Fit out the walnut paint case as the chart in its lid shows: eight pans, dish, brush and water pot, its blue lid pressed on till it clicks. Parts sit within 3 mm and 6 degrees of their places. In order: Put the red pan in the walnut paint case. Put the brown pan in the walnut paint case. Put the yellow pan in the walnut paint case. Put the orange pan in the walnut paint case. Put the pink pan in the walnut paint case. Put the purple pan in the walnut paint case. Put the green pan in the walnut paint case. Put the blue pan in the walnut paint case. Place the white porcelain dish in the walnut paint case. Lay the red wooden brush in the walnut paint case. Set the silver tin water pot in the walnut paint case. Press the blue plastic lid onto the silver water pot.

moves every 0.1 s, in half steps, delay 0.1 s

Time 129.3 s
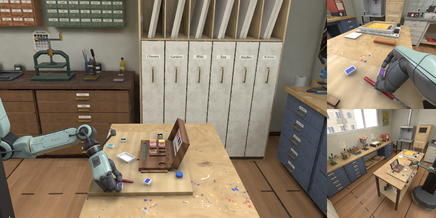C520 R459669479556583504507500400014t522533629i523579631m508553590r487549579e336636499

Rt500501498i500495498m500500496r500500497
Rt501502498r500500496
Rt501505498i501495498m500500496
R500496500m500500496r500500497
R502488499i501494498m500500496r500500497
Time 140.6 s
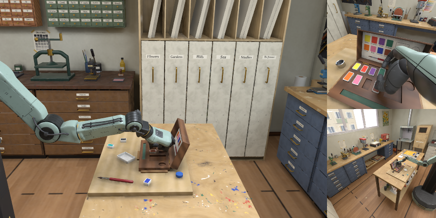C520 R500660545497587549600501504014t523533629i523578630m508553576r487551568e385617504

R502512499
R497506499
hold
R500500500
hold
R500500500
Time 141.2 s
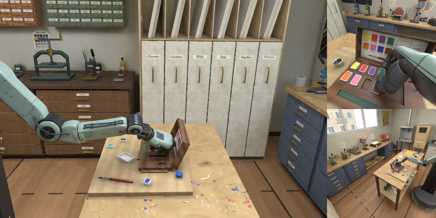C520 R501663545498587549600500504014t523533629i523578630m508553576r487551568e386616504

R500502500502500499500
R500504500504498498500
R500504500
R500504500
R500506500
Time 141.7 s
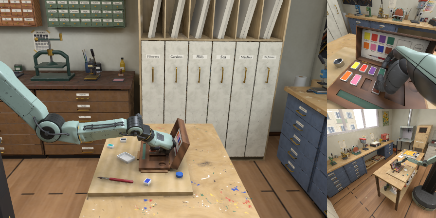C520 R501664546498586550600499505014t523533629i523578630m508553576r487551568e386616504

R500508500
R500508500
R500506500
hold
hold
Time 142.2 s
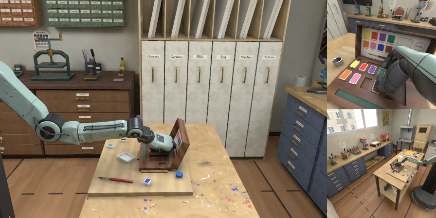C520 R501666546498586550600499505014t523533629i523578630m508553576r487551568e386616504

Rt500503498i501496499r500501499
R500502500t500501500i500499500r500501500
Rt500499500i500501500r500499500
Rr500499501
Rt500498500i500501500
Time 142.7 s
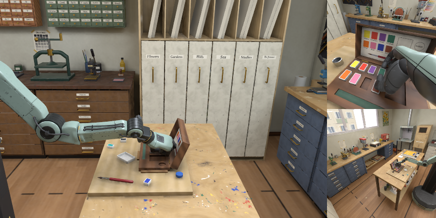C520 R501666546498586550600499505014t523533629i524579630m508553576r487551568e386616504

Rt500498500i500502500
Rt500498501
R498496501t500498501
R497488499t499498501
R496476491504502500500t499499500m500499503r500499502
R493466477509504500500t499501499m500499507r500498506
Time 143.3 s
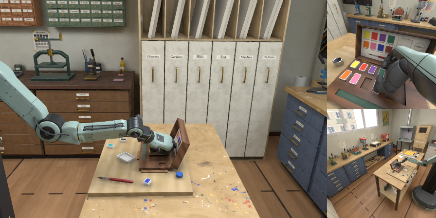C520 R501665546498586550600499505018t523530629i524581630m508553576r487551568e386617504

R487462451516510501500m500500507r500499506
R480466427522514500500t500502499i500498500m500500510r500499509
R476478411524516499500i500499500
R473490404521518501500t500503499i500497499m500500503r500500502
R472498402515518499500t500501500i499500500m499500502r500500501
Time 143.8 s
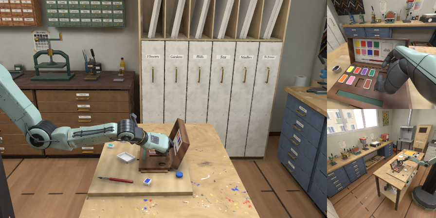C520 R497656531505577563600499494015t522531628i524580630m508552588r487548578e378622496

R474502401509520500500t500502500i500498500m499500500
R473504400503520501500t500500501i500501501m500500501
R473506400496518502500r500500501
R474516401488518504500
R474526408483518506500
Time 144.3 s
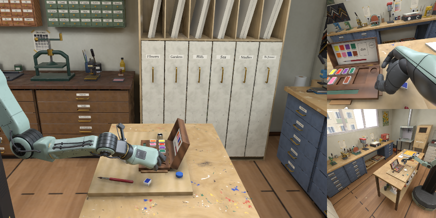C520 R489656503517573566597499475013t522533629i523579631m508552589r487548579e366628489

R479532421483516506500
R485530438483514506500
R490524462487508504500
R495514485
R498506496
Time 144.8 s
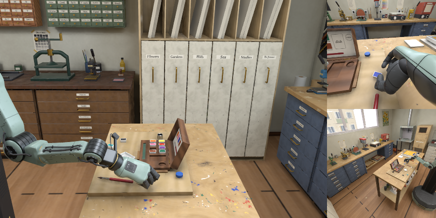C520 R484663483522582552593499462014t522533629i523579631m508552589r487548580e361630487

hold
R500500500
hold
R501502502
R505508511498502501500
R509516522
R511522526
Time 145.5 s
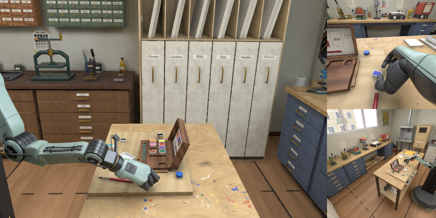C520 R485665484522583551592500462014t522533629i523579631m508552589r487548580e361630487

R511520522501500502500t500502500i500498500
R505514511t500505500i501495500
R501506502
Ri501495500
Rt500502500i500497500
